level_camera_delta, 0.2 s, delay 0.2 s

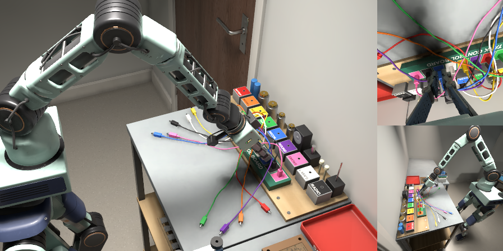R 218 944 922, 53 82 22, -38 0 92, 11. Base. Camera 1009, 0 67 74, 100 0 0

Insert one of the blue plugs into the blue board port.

R499519500500500502489
